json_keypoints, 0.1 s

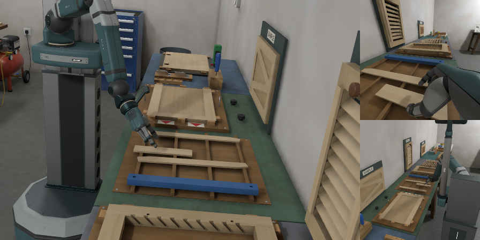R 507 496 41, -3 68 -74, 100 5 0, 34, tips 15 13 124, 15 80 125, 6 43 74. Base. Camera 1793 625 643, -93 -3 -37, -7 99 8
{"arm": {"points": [511.3, 414.8, 128.8, 480.4, 494.7, 40.5, 534.3, 497.4, 40.6], "thumb": [14.8, 12.9, 123.9], "index": [15.1, 80.4, 125.1], "middle": [6.3, 43.2, 73.9]}, "base": [0.0, 0.0, 0.000]}

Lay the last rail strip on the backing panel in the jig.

{"arm": {"points": [511.1, 415.1, 124.7, 480.3, 494.9, 36.3, 534.5, 497.5, 36.4], "thumb": [15.0, 12.6, 123.9], "index": [15.1, 80.6, 125.1], "middle": [6.3, 43.1, 74.0]}, "base": [-0.1, 0.0, 0.000]}
